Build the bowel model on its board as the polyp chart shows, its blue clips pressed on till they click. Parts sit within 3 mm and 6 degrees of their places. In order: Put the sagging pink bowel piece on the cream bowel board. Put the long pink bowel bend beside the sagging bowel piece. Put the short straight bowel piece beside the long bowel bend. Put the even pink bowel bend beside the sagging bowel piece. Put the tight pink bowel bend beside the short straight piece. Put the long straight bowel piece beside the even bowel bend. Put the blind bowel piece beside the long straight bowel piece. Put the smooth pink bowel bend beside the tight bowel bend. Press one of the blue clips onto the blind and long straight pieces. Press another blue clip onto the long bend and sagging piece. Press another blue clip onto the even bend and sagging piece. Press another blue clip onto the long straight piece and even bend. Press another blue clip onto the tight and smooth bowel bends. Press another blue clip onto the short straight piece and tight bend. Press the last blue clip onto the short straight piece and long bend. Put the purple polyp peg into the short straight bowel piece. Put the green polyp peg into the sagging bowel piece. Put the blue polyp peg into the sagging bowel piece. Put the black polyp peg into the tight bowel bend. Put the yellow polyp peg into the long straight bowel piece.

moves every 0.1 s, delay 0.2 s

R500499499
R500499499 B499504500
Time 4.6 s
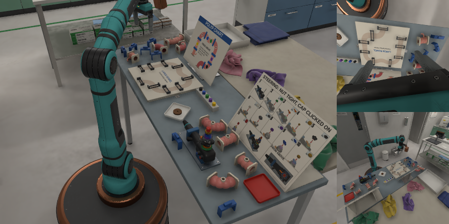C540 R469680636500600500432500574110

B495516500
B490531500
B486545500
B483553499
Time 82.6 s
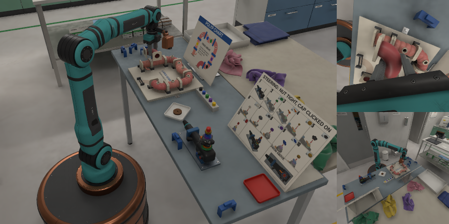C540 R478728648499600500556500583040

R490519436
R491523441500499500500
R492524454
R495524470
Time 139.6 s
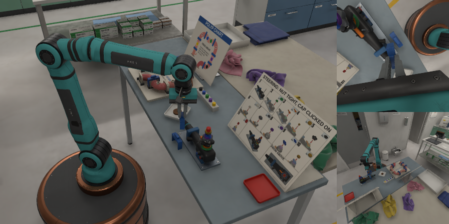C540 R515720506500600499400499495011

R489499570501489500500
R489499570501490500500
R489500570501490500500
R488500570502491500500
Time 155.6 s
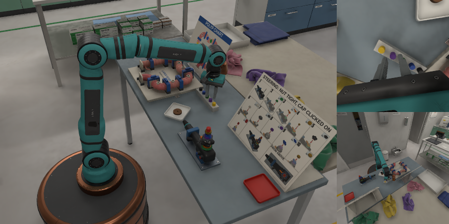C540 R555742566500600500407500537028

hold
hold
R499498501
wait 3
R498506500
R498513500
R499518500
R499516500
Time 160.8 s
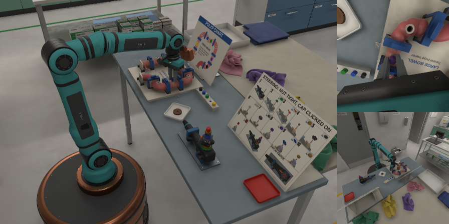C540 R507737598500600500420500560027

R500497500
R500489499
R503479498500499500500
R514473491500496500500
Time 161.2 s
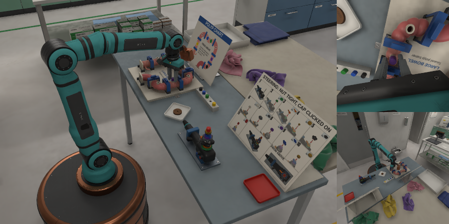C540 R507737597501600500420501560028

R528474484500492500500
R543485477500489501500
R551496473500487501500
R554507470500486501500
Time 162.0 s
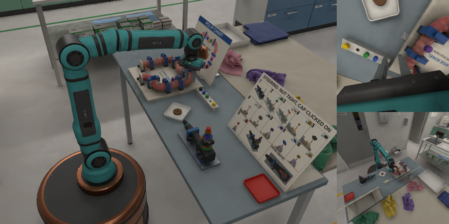C540 R532732585499600501409499542028

R542517476499489499500
R529517483499492500500
R517516490
R506511496
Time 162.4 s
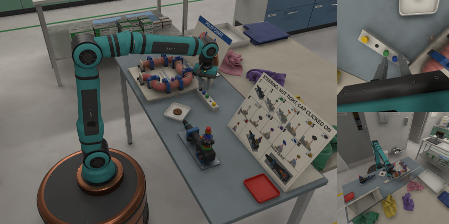C540 R550739575500600500404499527028

R501505499
R499500500500500499500
R499499500
hold
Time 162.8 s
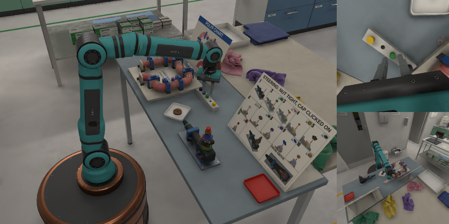C540 R552742574499600500403499525028

R499500500
R499506500
R499512500
R499516500
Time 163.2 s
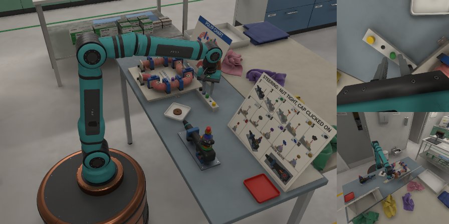C540 R552742574500600500403500525028

R499516500
R499510500
hold
R498500500
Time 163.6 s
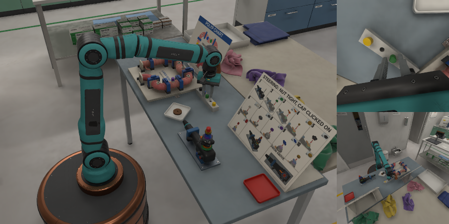C540 R552748574500600500403500525028

hold
hold
R499499500500500500472
hold
hold
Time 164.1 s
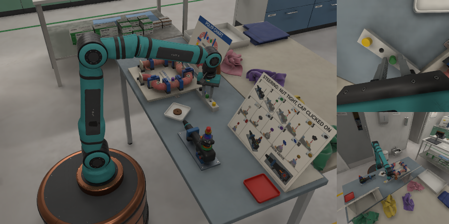C540 R552749574500600500403500525028

hold
R499497500
R499489500
R498478501
R495466508
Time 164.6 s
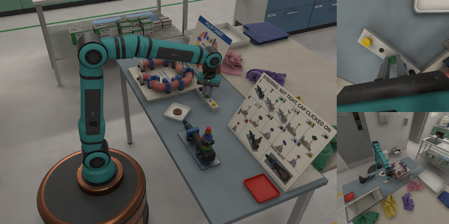C540 R552748574500600500403500525017

R490458517
R483460531
R478465542
R474474550
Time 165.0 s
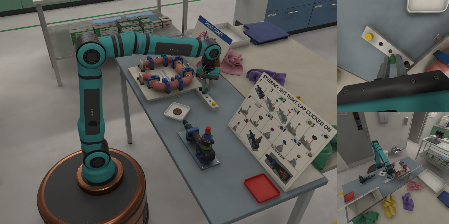C540 R550738577500600500403500525017

R473479553
R472482555
R471482555
R471483555
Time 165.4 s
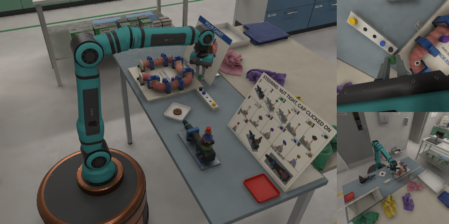C540 R542729594500600499403500525017

R471484555
R471489556
R472495556
R474505550
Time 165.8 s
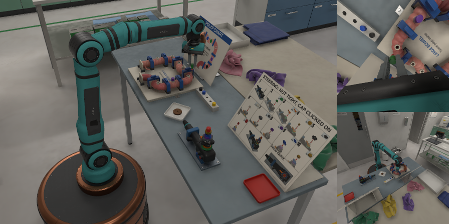C540 R532723613500600499403500525017

R478513542
R485518527
R492519515
R497513504
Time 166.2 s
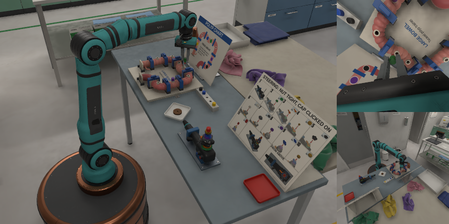C540 R524725629500600499403500525017

R498507501
hold
hold
hold
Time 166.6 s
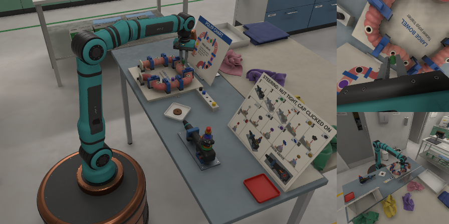C540 R523730632500600500403500525017

hold
hold
R500499499
R500499498
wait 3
R499504500
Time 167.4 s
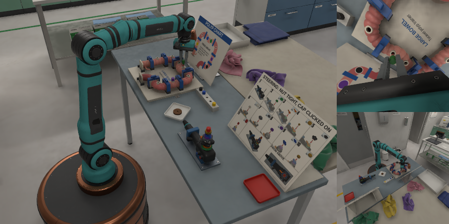C540 R523730632500600500403500525017

R499509500
R499514500
R499515499
R499514499
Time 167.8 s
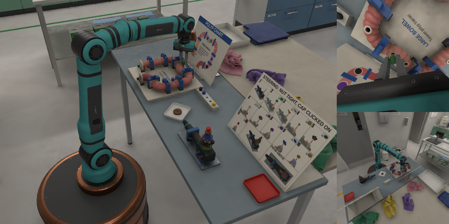C540 R523733632500600500403500525017

R499511499
R499507500
hold
hold
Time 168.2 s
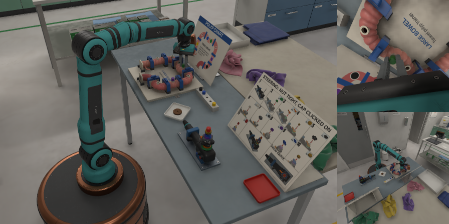C540 R522737632500600500403500525017

hold
R499500499500500499511
hold
R499499499
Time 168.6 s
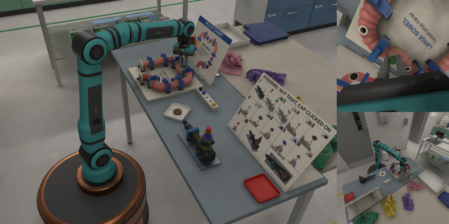C540 R522737632500600500403500525020

hold
R500492499
R500482498
R505474489500499500500
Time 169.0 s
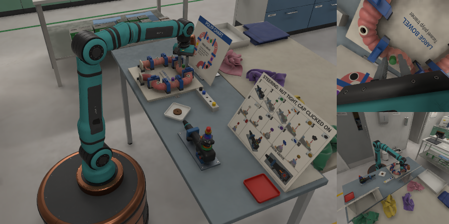C540 R522738632500600500403500525028

R513472474500496500500
R521479457500494501500
R527490446500492500500
R529502440500491500500
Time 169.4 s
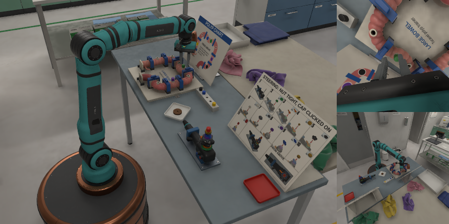C540 R525730627500600500403500523028

R530511439500491500500
R530516439499491500500
R530518440499491500500
R529519442499491500500
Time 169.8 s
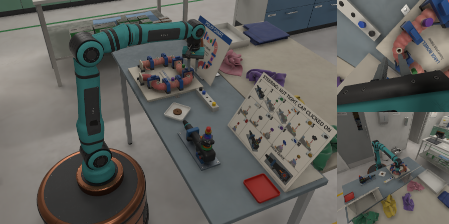C540 R535731607500600501401500513028

R527518446500491500500
R521518456500493500500
R514518471
R507516485499498499500
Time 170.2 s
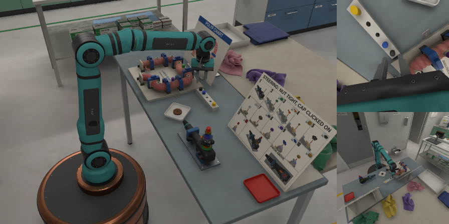C540 R545737588499600501400499502028

hold
R499503498
hold
hold
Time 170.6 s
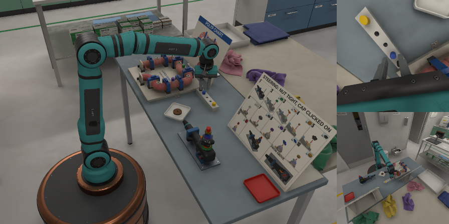C540 R548742582500600500400500499028

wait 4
R499498501
hold
hold
R499499500
hold
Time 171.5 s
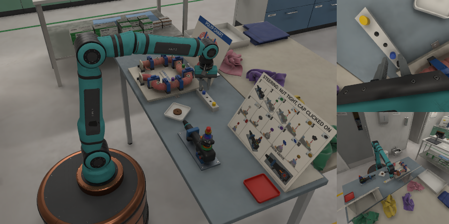C540 R548742583500600500400500500028

R499500500
R499506500
R499512499
R498517499
R498516499
R499510500
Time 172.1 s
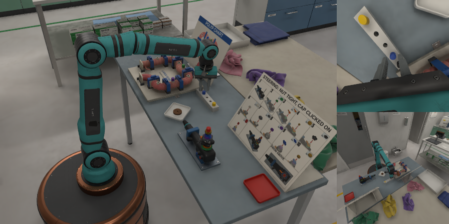C540 R548744583500600500400500500028

hold
hold
hold
R498499500500500500472
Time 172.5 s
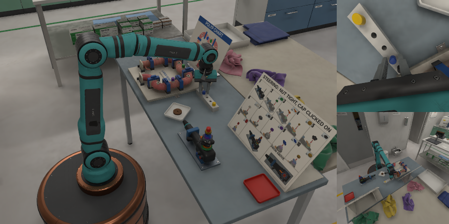C540 R548749582500600500400500500028

hold
hold
hold
R499497500
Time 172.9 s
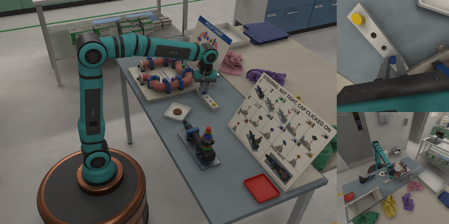C540 R548749582500600500400500500017

R499488500
R498477502
R494464509
R490457520
R482458534
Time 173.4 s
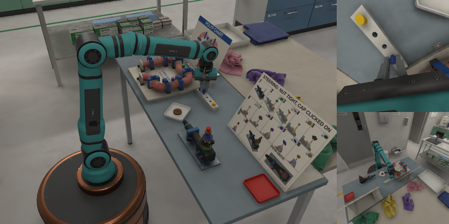C540 R548743583500600500400500500017

R477464545
R473471553
R472475556
R471478557
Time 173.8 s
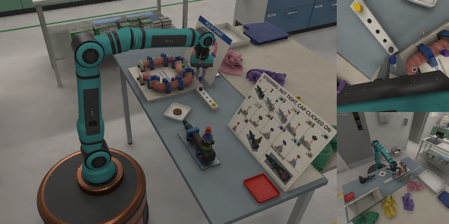C540 R542731594500600500400500500017

R470480557
R470484558
R470488559
R470495560
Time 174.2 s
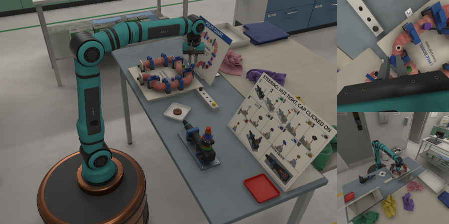C540 R533724614500600499400500500017

R470502559
R472509554
R476515546
R483518532
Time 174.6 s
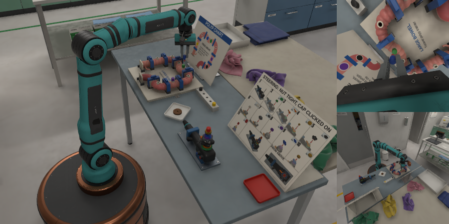C540 R521723636500600499400500500017

R491519518
R496514506
hold
hold
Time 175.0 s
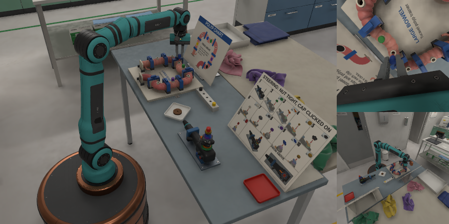C540 R517729644500600499400500500017

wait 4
R500499499
hold
hold
R500503499
R499508498501500499500
R499513498
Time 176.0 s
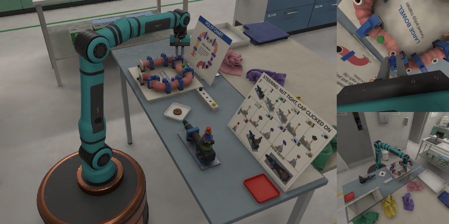C540 R517730644500600500400500500017

R499514499
R500514499
R500513500
R499509499
